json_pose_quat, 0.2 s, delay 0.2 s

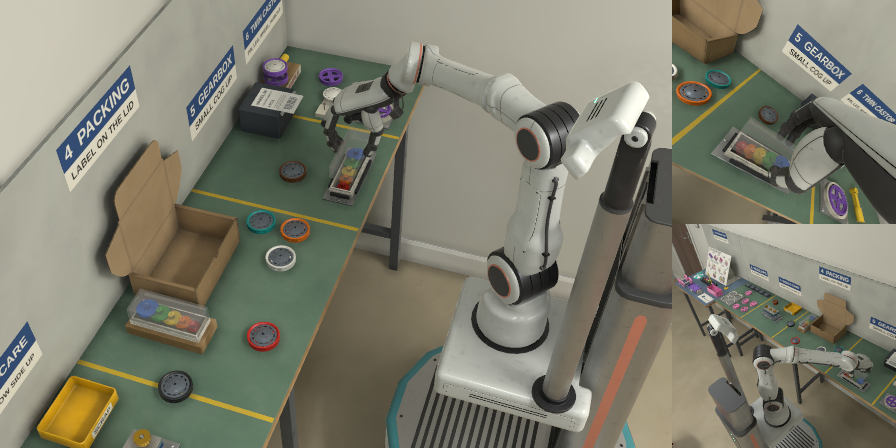R 511 -247 85, 4 1 -100, 100 -1 4, 52, tips 21 30 176, 34 103 178, 9 103 178, -14 60 80, -31 60 72. Base. Camera 43 1178 1380, 23 -65 -72, -94 -33 -1
{"arm": {"position": [0.511, -0.247, 0.085], "rotation": [0.011, 0.710, 0.704, 0.017], "gripper": 0.052, "thumb": [0.021, 0.030, 0.176], "index": [0.034, 0.103, 0.178], "middle": [0.009, 0.103, 0.178], "ring": [-0.014, 0.060, 0.080], "little": [-0.031, 0.060, 0.072]}, "base": [0.000, 0.000, 0.000]}

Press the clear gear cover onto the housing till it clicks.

{"arm": {"position": [0.512, -0.246, 0.076], "gripper": 0.037, "thumb": [0.023, 0.053, 0.172], "index": [0.033, 0.091, 0.176], "middle": [0.009, 0.092, 0.174], "ring": [-0.015, 0.060, 0.080], "little": [-0.030, 0.059, 0.073]}}
